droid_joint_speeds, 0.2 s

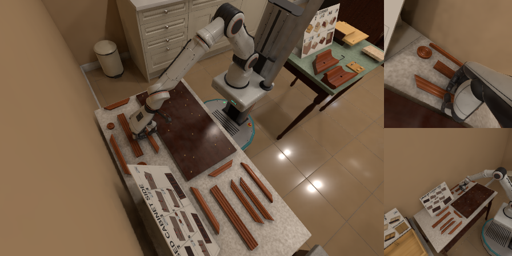R joints 2 34 92 -18 29 11, 750 -20 9, -12 2 -99, 97 -19 -13, 0, tips 25 51 154, 26 80 157, 9 61 100, -14 57 89, -30 56 80. Torso joints 455. Base. Camera 907 449 873, -38 -35 -86, -76 64 7

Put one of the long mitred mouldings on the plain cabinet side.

[0.00, -0.05, -0.01, 0.01, 0.06, -0.04, 1.00, 0.000, 0.000, 0.000, 0.000, 0.000, 0.000, 0.000, -0.003, -0.008, 0.001, 0.004, -0.010, 0.002, 0.001, -0.005, 0.000, 0.000, 0.000, 0.00]
